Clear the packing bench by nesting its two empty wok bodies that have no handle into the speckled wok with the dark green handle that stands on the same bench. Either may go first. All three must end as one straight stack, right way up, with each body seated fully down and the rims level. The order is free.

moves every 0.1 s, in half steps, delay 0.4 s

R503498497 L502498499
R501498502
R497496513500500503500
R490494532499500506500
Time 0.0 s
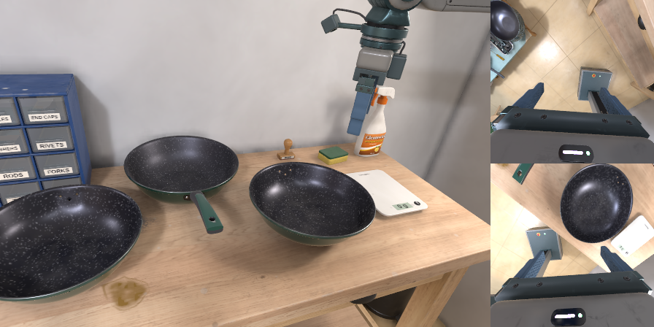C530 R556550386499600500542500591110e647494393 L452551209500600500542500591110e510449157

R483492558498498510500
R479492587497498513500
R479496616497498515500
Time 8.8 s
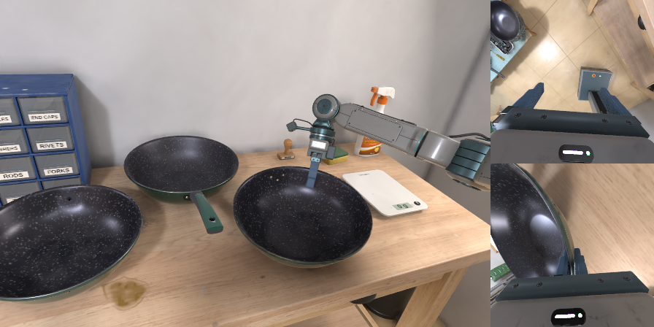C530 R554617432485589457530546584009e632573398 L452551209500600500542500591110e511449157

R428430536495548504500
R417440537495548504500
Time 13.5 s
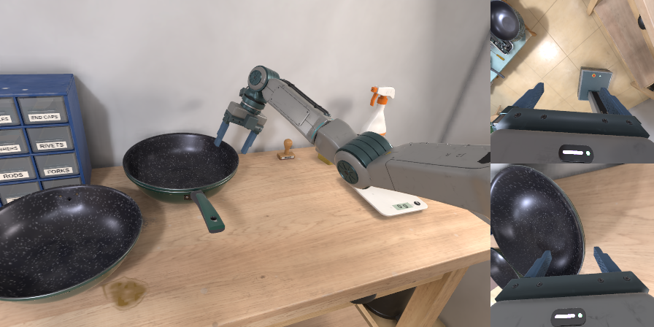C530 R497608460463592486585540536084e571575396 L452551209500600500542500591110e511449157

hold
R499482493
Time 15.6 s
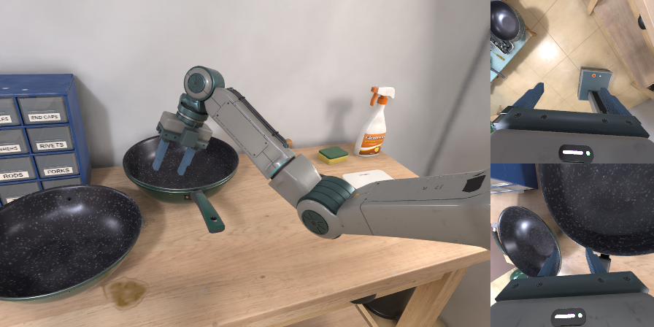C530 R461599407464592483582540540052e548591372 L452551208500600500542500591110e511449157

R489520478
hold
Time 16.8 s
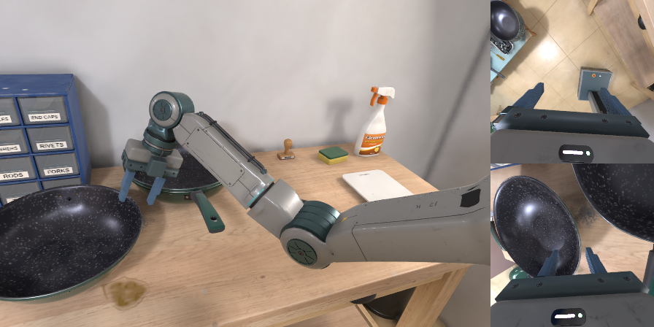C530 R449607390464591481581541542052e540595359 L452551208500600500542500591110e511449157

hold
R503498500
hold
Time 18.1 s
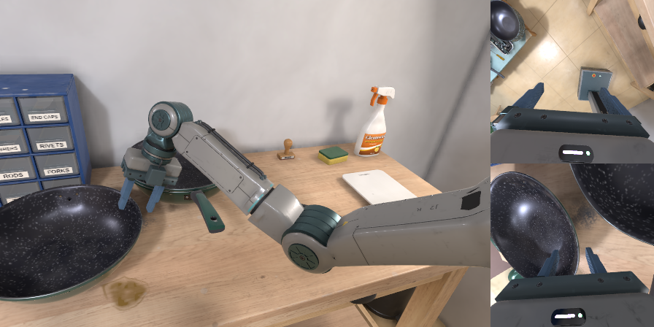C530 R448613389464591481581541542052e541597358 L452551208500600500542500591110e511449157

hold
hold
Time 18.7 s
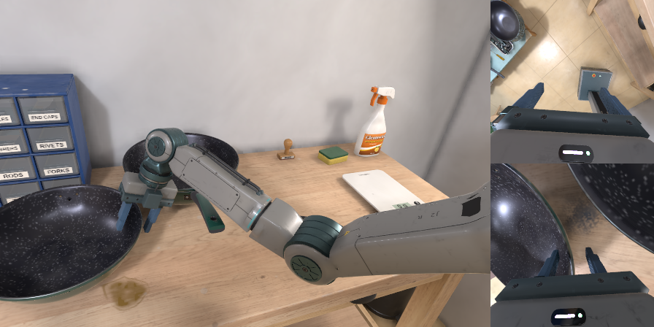C530 R446626388464591481581541542052e542600355 L452551208500600500542500591110e511449157

R503496500500500500460
hold
R503496500500500500465
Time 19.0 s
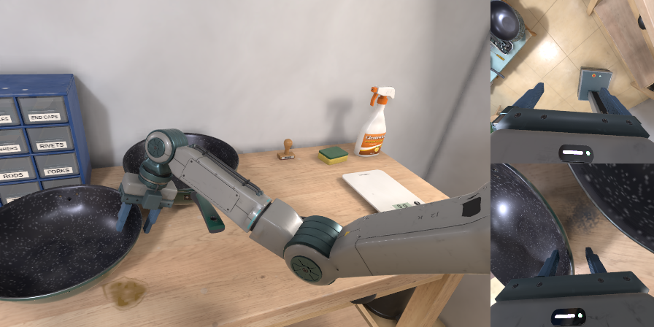C530 R446626388464591481581541542052e542600355 L452551208500600500542500591110e511449157

hold
hold
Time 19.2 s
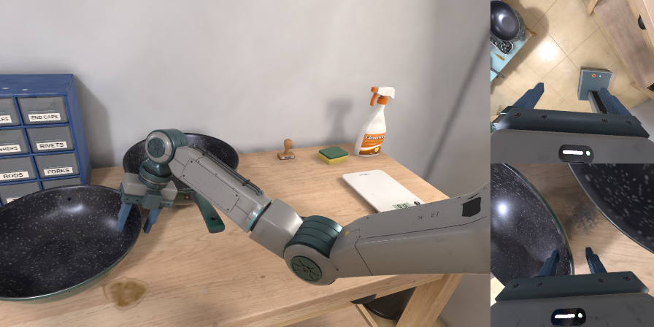C530 R446626388464591481581541542046e542600355 L452551208500600500542500591110e511449157

hold
hold
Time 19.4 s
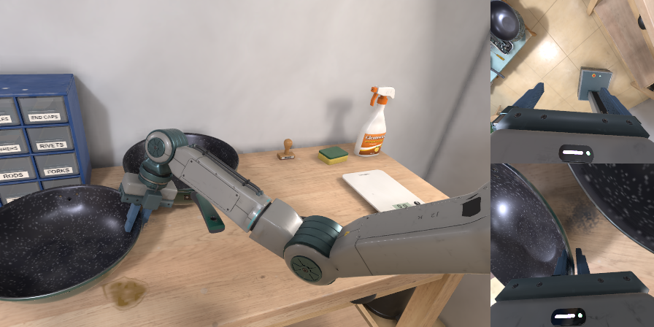C530 R446626388464591481581541542012e542600355 L452551208500600500542500591110e511449157

hold
R504500499
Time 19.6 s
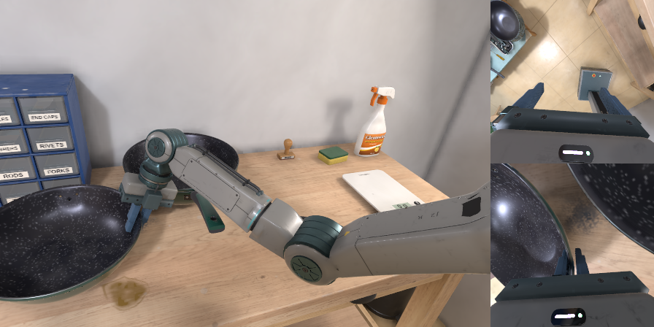C530 R446626388464591481581541542012e542600355 L452551208500600500542500591110e511449157

R505486496
R508468494503498497500
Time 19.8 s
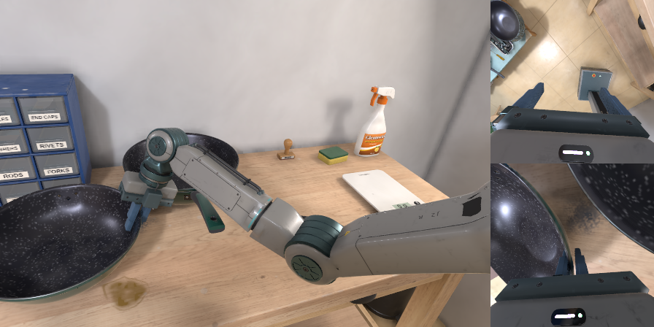C530 R446625388462591481581543541010e542600355 L452551208500600500542500591110e511449157

R511442491501496502500
R514418491498498507500
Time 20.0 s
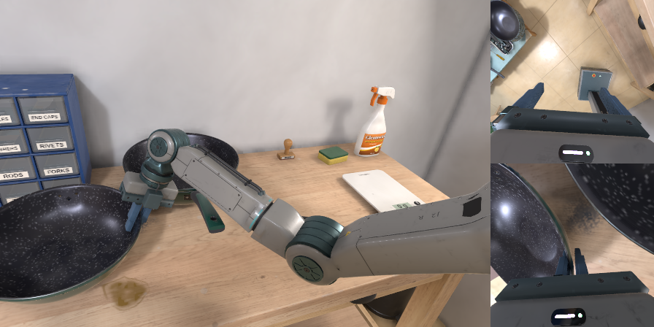C530 R446626388462590480581543540010e543600355 L452551208500600500542500591110e511449157

R525394495495500512500
R539380504495506512500
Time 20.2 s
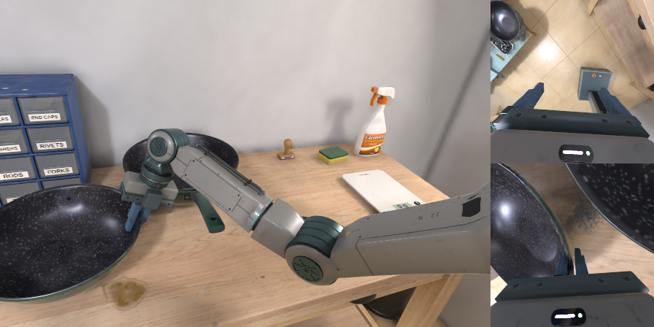C530 R446625388462591481581542540009e543600355 L451551208500600500542500591110e511449157

R558374517493512514500
R579378533495518512500
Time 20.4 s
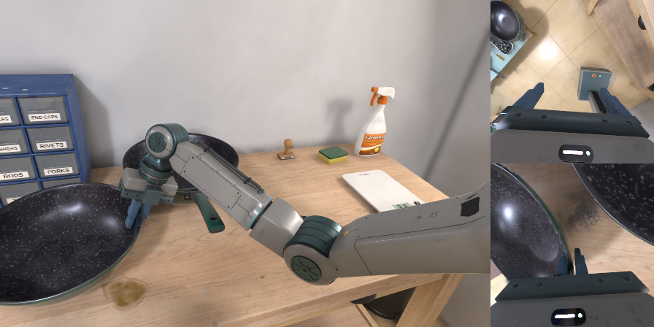C530 R446621387463591481581541541009e542600355 L451551209500600500542500591110e511449157

R599396551496524508500
R607412564498530507500
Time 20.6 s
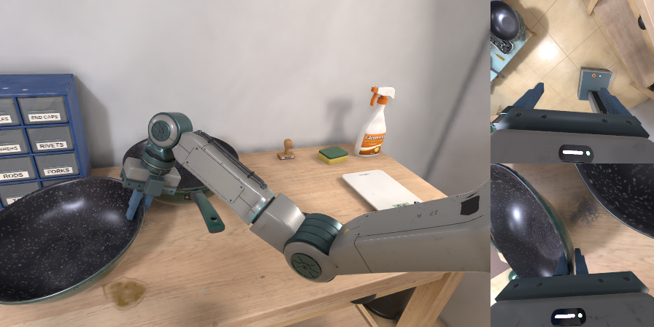C530 R448614387463591481581542541010e543600356 L451551208500600500542500591110e511449156

R612432576498534507500
R614448585499538506500
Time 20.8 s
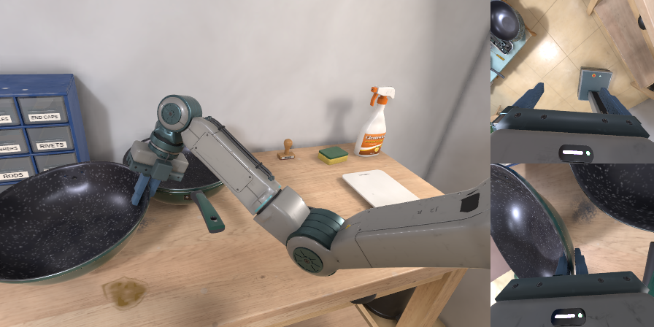C530 R453605388460589481581545538010e544599359 L451551208500600500542500591110e511449156

R613462593499540506500
R611472600499542506500
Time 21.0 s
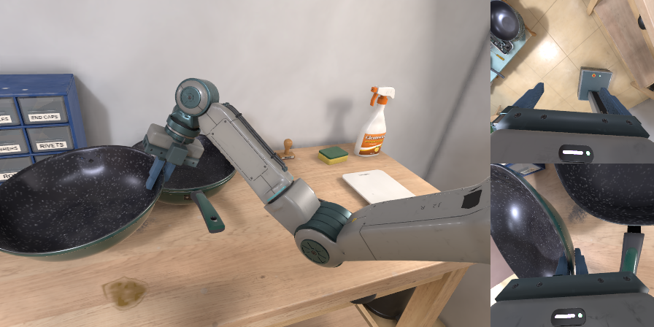C530 R461597392458589484583545532010e549599364 L451551208500600500542500591110e511449156

R605482608501542507500
R597492615501540507500
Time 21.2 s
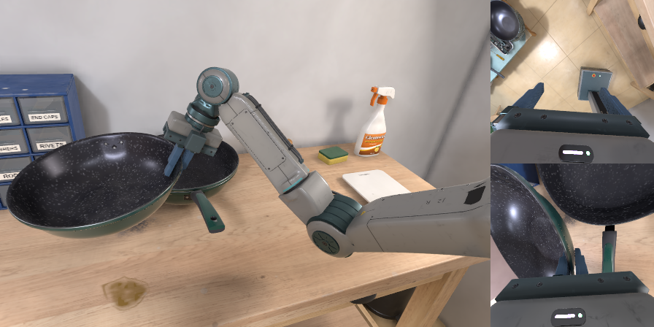C530 R469592399456589488586545524010e555598370 L452551209500600500542500591110e511449156

R582502619501536507500
R567506616501532507500
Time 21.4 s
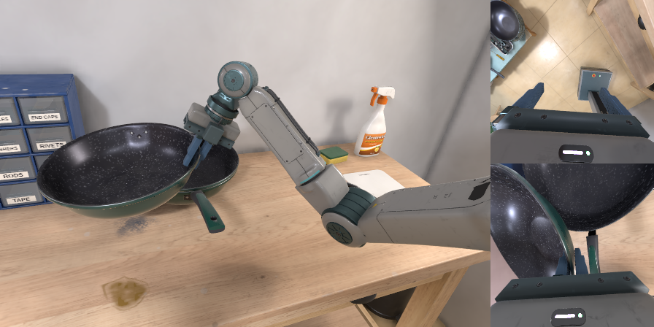C530 R478590406455589493588545514010e564598377 L451551209500600500542500591110e511449156

R546508607501526507500
R529508592501520507500
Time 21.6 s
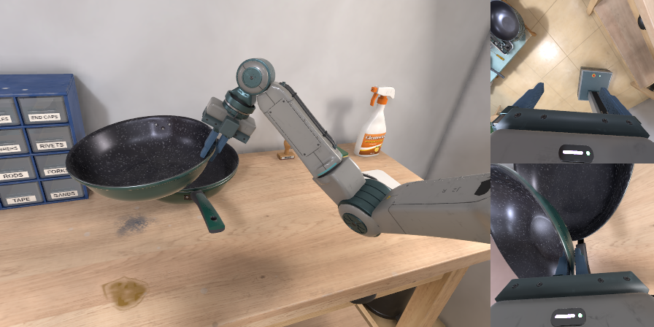C530 R486590415454589498589546503010e574596383 L452551209500600500542500591110e511449156

R513506572
R504502551
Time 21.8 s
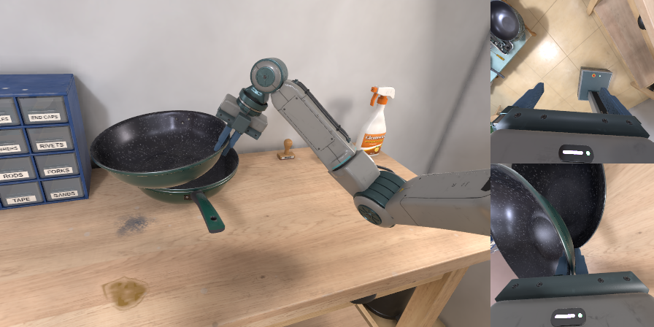C530 R493591425454589502589546494010e583593388 L452551209500600500542500591110e511449156

R499496530504502507500
hold
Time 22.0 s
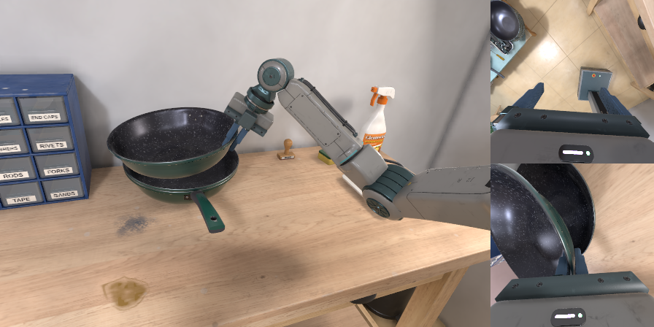C530 R497592434454589506588546487010e588591391 L452551209500600500542500591110e511449157

hold
hold
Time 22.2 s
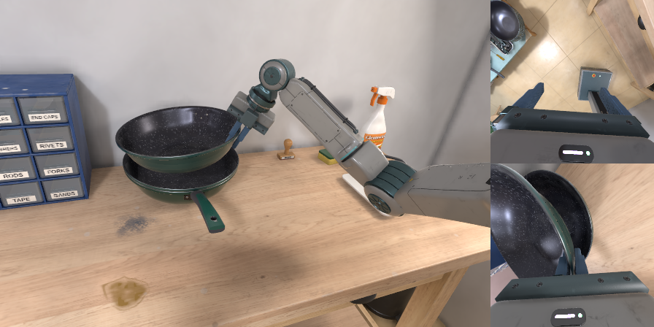C530 R498594440455589507588546485010e590589393 L452551209500600500542500591110e511449157

hold
R500492497502500509500
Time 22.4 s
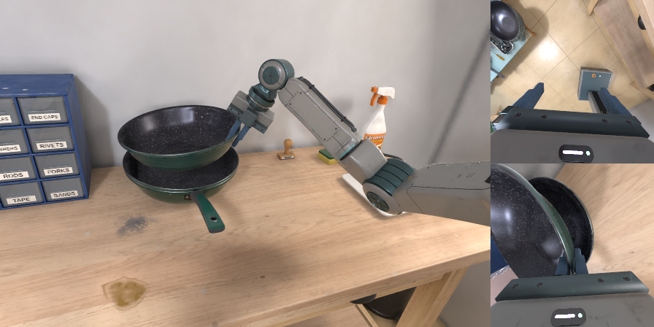C530 R497594442455589507587546484010e589588393 L451551209500600500542500591110e511449157

hold
hold
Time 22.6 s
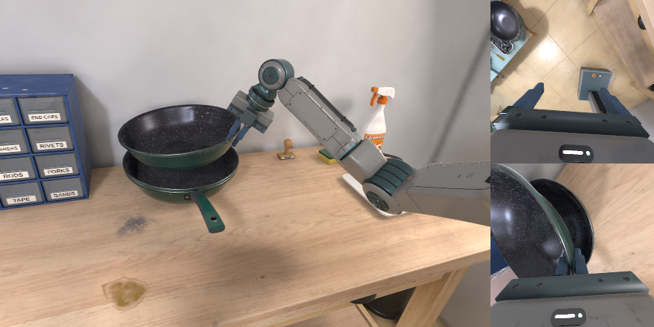C530 R497594443455589508587546484010e589588393 L452551209500600500542500591110e511449157

R502490496502500509500
hold
hold
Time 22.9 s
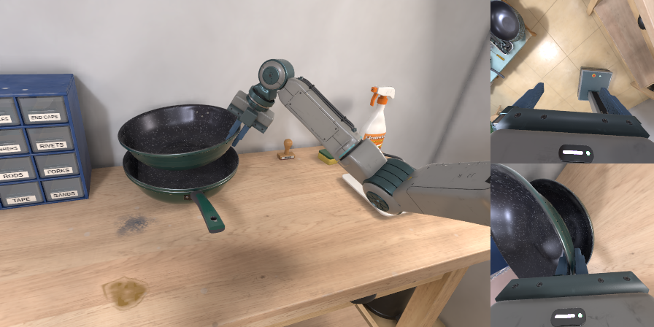C530 R497594443454589508587546485010e589588393 L452551209500600500542500591110e511449157

hold
hold
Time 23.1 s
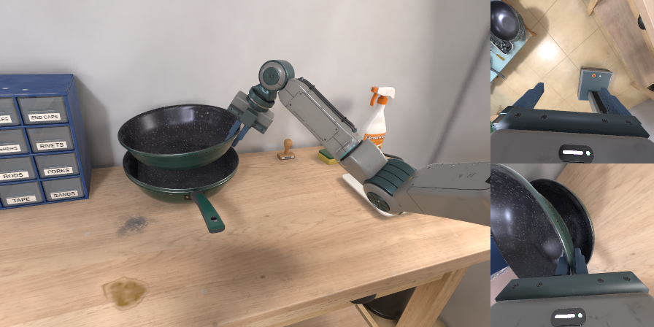C530 R497594443454588508587547485010e589588393 L452551209500600500542500591110e511449157

hold
R499488496
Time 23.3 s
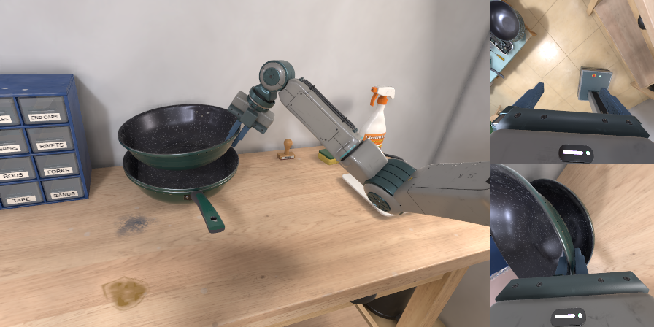C530 R497594443453588508587547485010e590588393 L452551209500600500542500591110e511449157

R498486494
hold
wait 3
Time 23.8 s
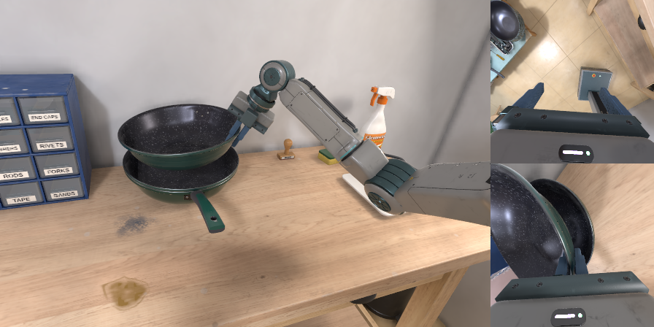C530 R497594443453588508587547485010e590588393 L452551209500600500542500591110e511449157

R502500496501500504500
R503512497500502500500
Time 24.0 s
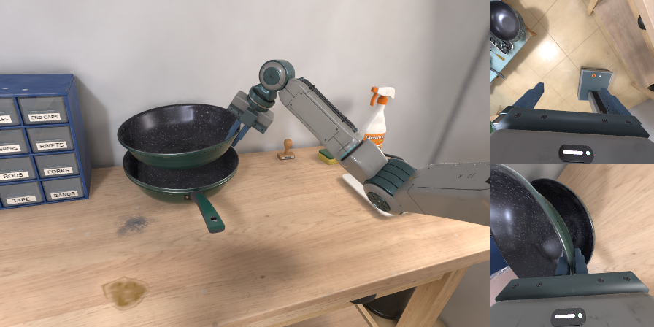C530 R497594443453588508587547485010e589588393 L452551209500600500542500591110e511449157

R503526497498502494500
R502534499496502493500
R500538497
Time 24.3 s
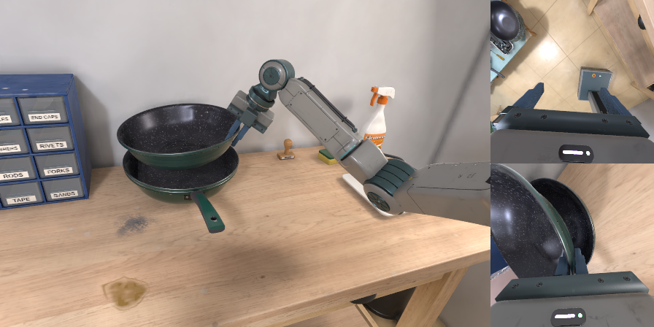C530 R497594442453588508587547485010e589588393 L452551209500600500542500591110e511449157

R500538497
R502532496501500504500
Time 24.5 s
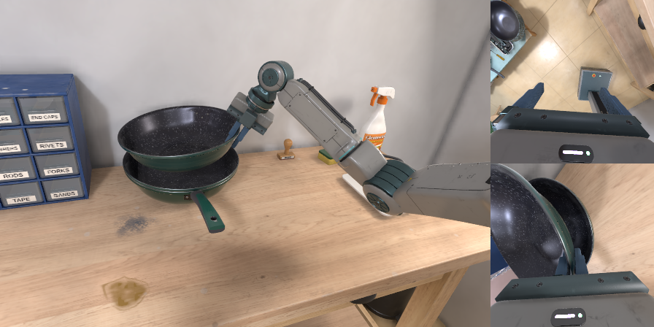C530 R497596443456589508588545484010e589588393 L452551209500600500542500591110e511449157

R502528496502500499512
hold
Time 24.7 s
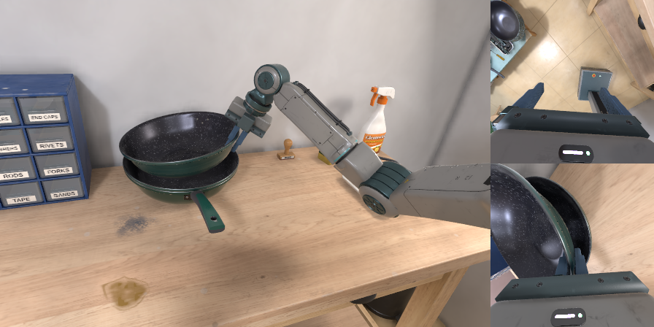C530 R497599443460591507590541483010e586589392 L452551209500600500542500591110e511449157

hold
hold
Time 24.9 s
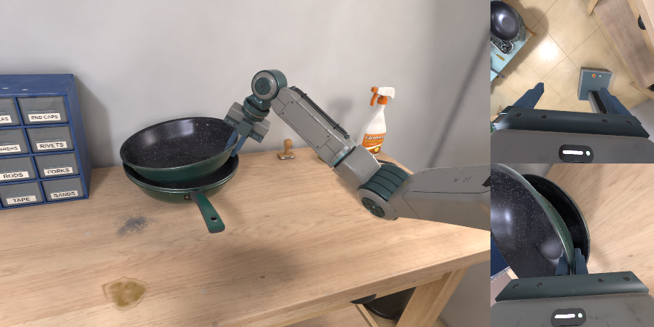C530 R497603443460592507590540483010e586590391 L451551209500600500542500591110e511449157

R503496497500500503500
hold
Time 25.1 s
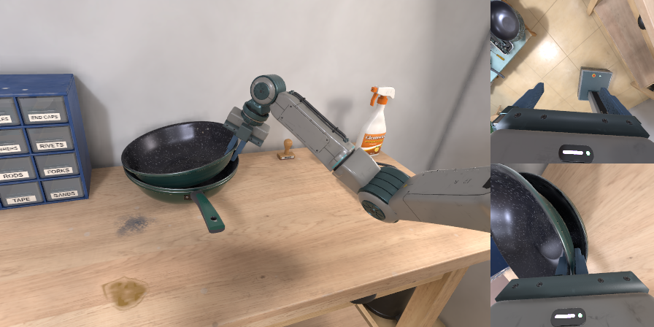C530 R497606443462592507591538483010e586592390 L452551209500600500542500591110e511449157

R502496499500500500515
R500494497500500500500
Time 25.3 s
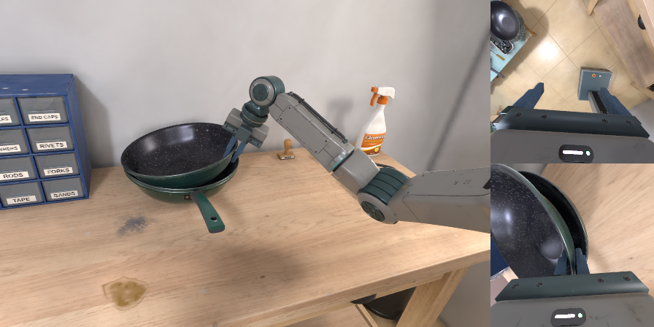C530 R497606443462592507591539483022e585592390 L452551209500600500542500591110e511449157

R499488496500500500515
R499486496
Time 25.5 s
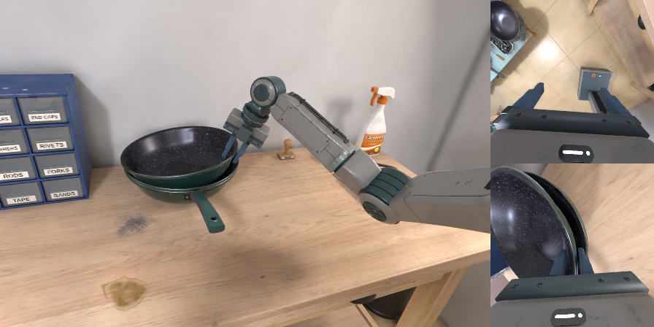C530 R497606443461592507590540483022e586592390 L452551209500600500542500591110e511449157

R502486496500500500515
R505486496
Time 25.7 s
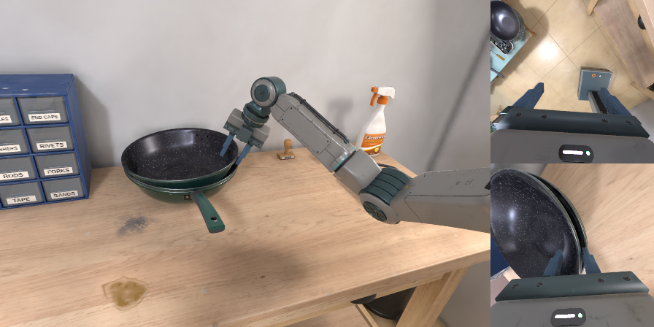C530 R498607443461592507590539483038e586592390 L452551209500600500542500591110e511449157

R509492495500500500515
R513494497
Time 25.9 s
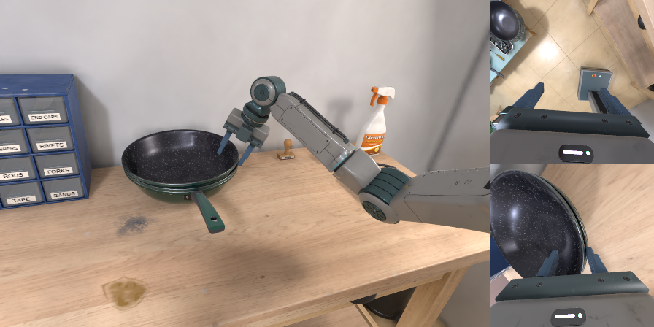C530 R497606443461592507590539482054e586592390 L452551209500600500542500591110e511449157

R515494496
R513494497
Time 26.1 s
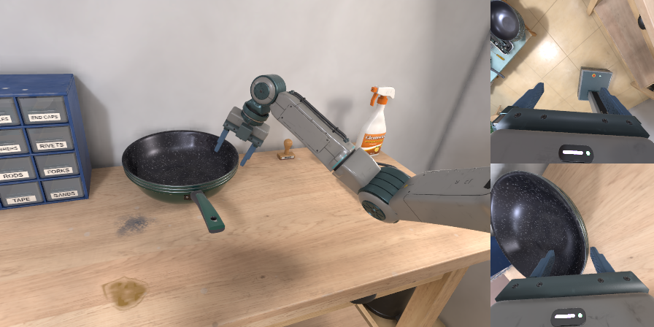C530 R497605442461592507590539483069e586592390 L452551209500600500542500591110e511449157

hold
hold
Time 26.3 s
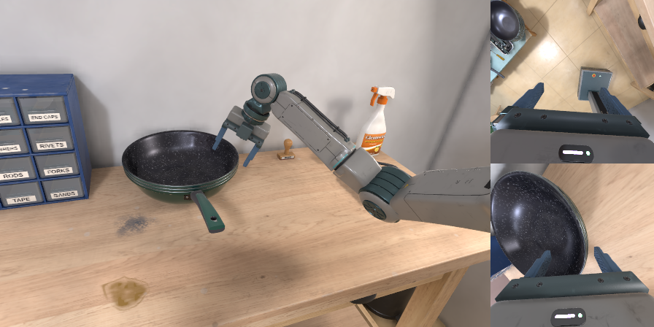C530 R498604442461592507590539483084e586591390 L452551208500600500542500591110e511449157

hold
hold
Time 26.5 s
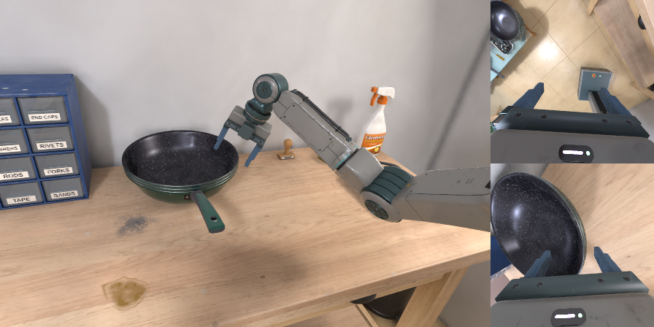C530 R499604442461592507590539482084e587591391 L452551209500600500542500591110e511449157

hold
hold
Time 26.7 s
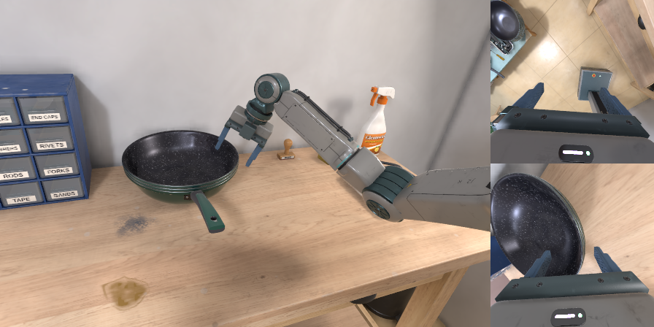C530 R499604442461592507590539482084e588591391 L452551209500600500542500591110e511449157

R503498500
R503500500
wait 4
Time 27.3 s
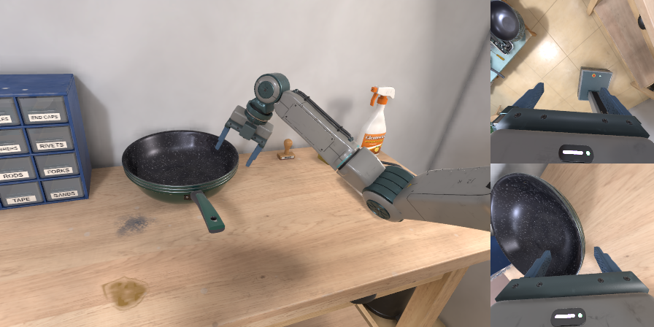C530 R499604442461592507590539482084e588591391 L452551209500600500542500591110e511449157

R503482497
R506464498500500500504
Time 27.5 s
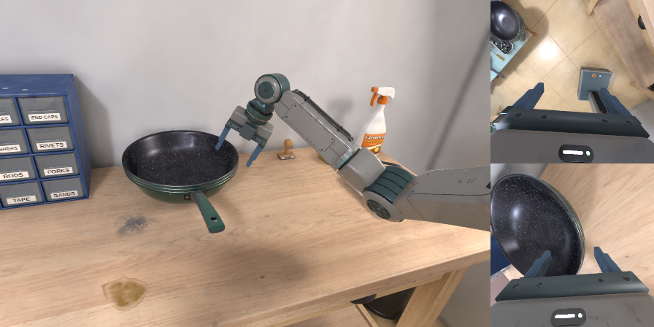C530 R500604442461592507590539483084e588591391 L452551209500600500542500591110e511449157

R515440496
R526420494500500500524
R544402490
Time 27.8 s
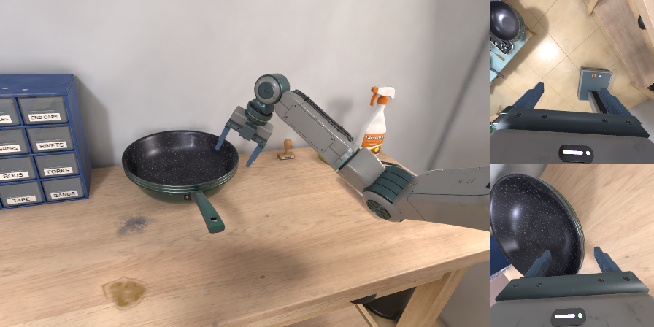C530 R500604442461592507590539483084e589591391 L452551209500600500542500591110e511449157

R564392486500500500515
R583392484
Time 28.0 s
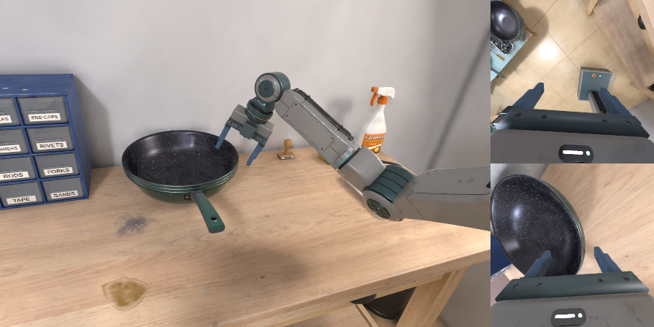C530 R500603442461592507590539483084e588591391 L452551209500600500542500591110e511449157

R596400481
R596418481
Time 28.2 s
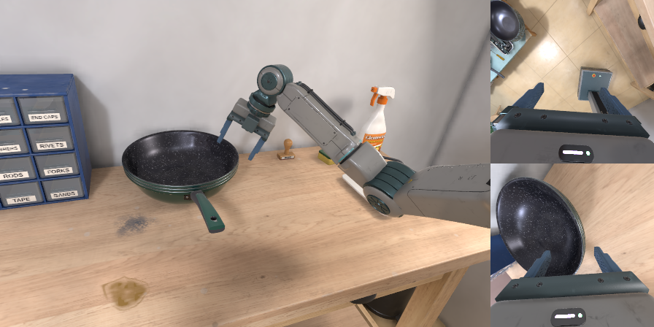C530 R501597442461592507590539483094e589589393 L452551209500600500542500591110e511449157

R588436482
R573456484
